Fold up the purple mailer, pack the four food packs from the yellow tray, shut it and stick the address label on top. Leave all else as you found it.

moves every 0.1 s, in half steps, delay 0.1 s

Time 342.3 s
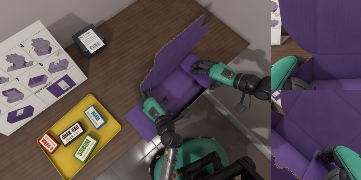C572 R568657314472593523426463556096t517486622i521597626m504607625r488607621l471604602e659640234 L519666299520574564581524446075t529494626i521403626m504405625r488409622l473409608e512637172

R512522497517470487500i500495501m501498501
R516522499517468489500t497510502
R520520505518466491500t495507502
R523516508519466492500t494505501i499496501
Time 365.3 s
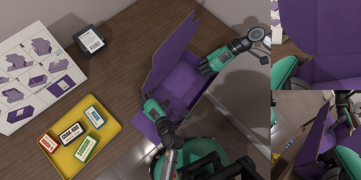C572 R578664326481596519428500430004t515539622i524557625m504559624r488562620l473564609e660615277 L519665298521574564582523447089t526506624i522403626m504402625r488402622l473402606e511636170

R506506463499506498500 L493526483t477508495
R503504462498508499500 L493526483t478508495
R503504460498508499500r501497499l500499500 L493530483t479508495i499499499
R499504463498508499500 L494532485t480508496
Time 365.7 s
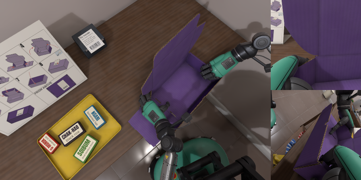C572 R580664320483597520425500434004t513539622i518557625m504559625r487561621l473562609e666616273 L518665295521574564581523447090t527507623i521402626m504402625r488402622l473402606e510636167

R498504471498506501500 L495532489t481508496
R493504483 Lt482508496
Lt483509496
Ri501480491m501495498r500499500l500499500 Li500501501
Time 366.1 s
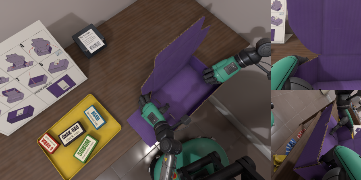C572 R581664316484597521422501437004t513539622i518556625m504558624r488559620l473562609e669616272 L518665294521574564581523446090t529507623i521401625m504402625r488402622l473402606e510635167

hold
R492504494t502519492i499489496m500497499 L499528496498500509500t484500500i500502500r500504500l500502501
R497506497498494499500t498502499i494499499m499500500r500500499l500501500 L501526498500504508500t486486503i500508501m500504500r500507500l500504502
R498506501498492501500t498500500i494501500m499501500r500501500l500502500 L502526499500506508500t487471502i500515501m500508500
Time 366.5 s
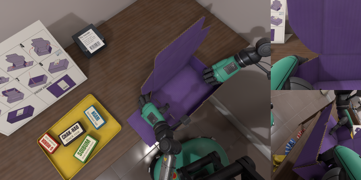C572 R581664316484597520422500437005t514538622i522556625m504558625r488559620l473561609e669616272 L518666294522575563580523445088t531506623i521403625m504402625r488404622l473403606e509635166

R499504504498492501500t500499500i498502500m500502500r500502500l500503500 L501526502500508508500t488460500i500519501m500511500
R500504508498494501500t500500499i499502500m500503500r500503500l500503500 L496524507500506508500t487469500i500511500m500506500
R500504506t500499499i499503499m500503500r500504500l500503500 L500520506500508506500t487486498i500511499m500507500r499504500l500504502
R499502502t501491500i500509499m500508500r500509501l500508500 L501518504499506504500t490497497i500516498m500513499r498509500l500509502
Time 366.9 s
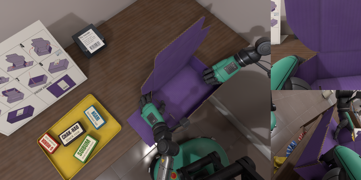C572 R581664317483597519425500433010t513536622i519560625m504561625r488562620l473564609e668616272 L518667294524574562576525440042t526471624i520415626m504412625r489408621l473406608e506633166

R498500499t501485502i501516500m500513501r500513501l500512500 L502518501499504502500t490503499i501513499r499515500l500514501
Rt502481502i501522499m500516500r500517501l500515500 Lt491506501m500507500r499519501l500515500
R498502501t501481501i502525498m500516500r499518501l499517500 Lt492507501m500503500r499519500l499512500
R498502501t501482501i502517500m500518500r499517501l500513500 Lt493508502l499508500
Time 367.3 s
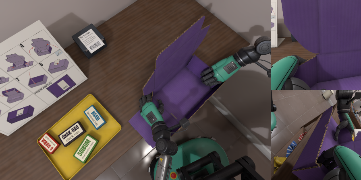C572 R581664316483597519426500433045t514518624i519580624m504577625r488579621l473580609e668616272 L518666295524574562574528439032t522470623i520423626m504425625r489415622l474422609e506633166

R496502499i502506501m500518499 Lt493508501i500504499
Rm501514499r500503500l500502500 Lt493508502i500503500m500499501
R498500499i500497501m501505500l500502499 Lt493509502
Rm500496501 Li501502500
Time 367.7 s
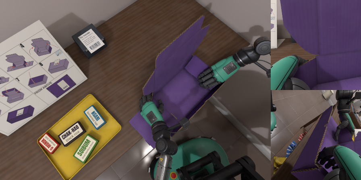C572 R580664316483597519426500433076t515504625i521592625m504597624r487591622l473590609e668616272 L518666295524574562573529438032t522472623i520424626m504425625r489419622l474426609e506633167

R498500499i500498501m500493501
Rl499503499 Lt494510502
R498500499i500498500m500497500
R495500504
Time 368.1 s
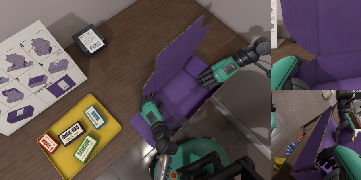C572 R580664316483597519426500433073t515503625i521590626m504591625r487591622l474589609e668616272 L518666295524574562573529438032t521471623i521424626m504425625r489420622l474426609e506633166

R490500509l499503499
R486502515
R482502518
R483500520
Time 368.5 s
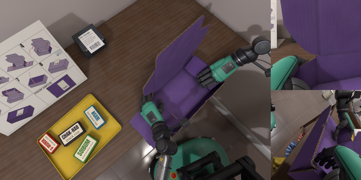C572 R578664317483597519426500433072t515503625i521589625m504590625r487591622l473591609e665616273 L518666295524574562573528438033t522472623i521424626m504425625r489420622l474426609e506633166

R482500518
R484500517
R484502517i500501500
R485502519
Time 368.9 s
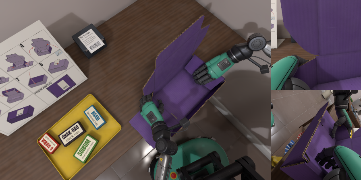C572 R575664320483597518426500433072t515503625i521589625m504590625r487591622l473591609e660616276 L518666295524574562573528438033t522472623i521424626m504425625r489420622l474426609e506633166

R483500520
R482500518m499499500
R484500517
R487502514
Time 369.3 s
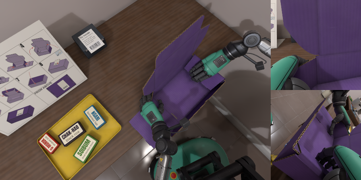C572 R571664324483597519426500433072t515503625i521590625m504591625r487591622l473591609e655615277 L518666295524574562573528438033t522472623i521424626m504425625r489420622l474426609e506633166

hold
R497502505r500500499
R499500502m500498500
hold
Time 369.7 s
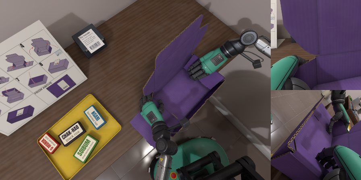C572 R570664325483597519426500433072t515503625i521590625m504591625r487591621l473591609e654615278 L518666295524574563573529438033t522472623i521424626m504425625r489420622l474426609e506633166

hold
hold
R500504506500498500500t500504500i500495500m500495500r500494500l500495501
R501508510l500495501
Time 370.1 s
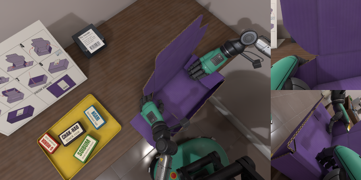C572 R570664325483597519426500433070t515504625i521589625m504590625r487590621l473589609e653615278 L518666295524574563573529438033t522472623i521424626m504425625r489420622l474426609e506633166

R502510514500496500500i500495500m499500500r500499501l500497500
R504510513500496500500t500503500i500495500m500502500l499501499 Lt493510501i500501500
R504508513500496500500t500503500i500499500r500501500l499503498
R503508512500496500500t500503500i499500500l499503498
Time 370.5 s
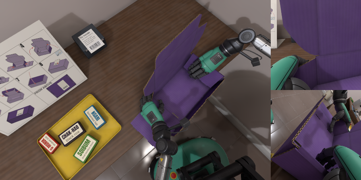C572 R571666327482597518428500431064t515509625i521585625m504590625r487589622l474582611e651615279 L518666295524574563573529438034t523473623i521425626m504425625r488420622l474426609e506633166

R503506510t500503500i500501500l499508498
Rt500504500 Lt493506501i500503500m500502500r499512499l499504500
R501502504
Rt500504500
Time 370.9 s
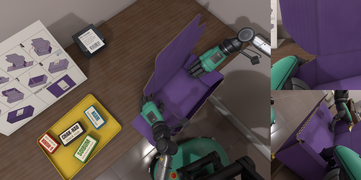C572 R571667329482597518429500430062t515512625i521587625m504590625r487589621l473589609e651614279 L518666295523574563573529438033t522473623i521425626m504426625r488420622l474427609e506633166

Rt500503500
R501500504t500503500
Rt500503500
hold
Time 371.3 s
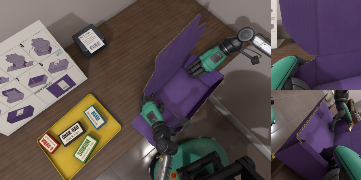C572 R571667329482597518429500430059t515515625i521587625m504590626r487589621l473590609e650614279 L518666295523574563573529438033t522474623i521426626m504426625r488421622l474428609e506633166

R501502502t500503500
R501502504i500499500
Rt500502500
R501500504t500503500
hold
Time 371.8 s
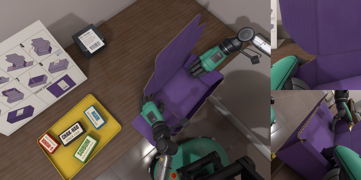C572 R571667329482597518429500430055t515519625i521588625m504591626r487589621l473590609e650614279 L518666295523574563573529438033t522474623i521426626m504426625r488421622l474428609e506633166

R503500503i500499500
R503500503498500501500t500503500
R503500503
R501498504499500502500i500499500
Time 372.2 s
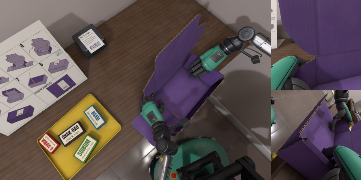C572 R572667329482597518429499430052t516522625i521588625m504591626r487589621l473590609e650614279 L518666295523574563573529438033t522474623i521426626m504426625r488421622l474428609e506633166

R504498505499500502500t499503500
R504498505497500503500
R504498505t500503500m499500500
R504498505499498502500t500503500i500499500
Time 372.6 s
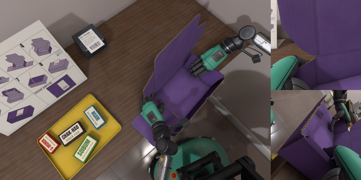C572 R572667330480597516429497429050t515525625i522589625m504591626r487590621l473590609e650614280 L518666295523574563573529438033t522474623i521426626m504426625r488421622l474428609e506633166

R504498507t500503499
R504498507498500501500t500503499
R504498505498500501500t500502500m501500500
R502498506
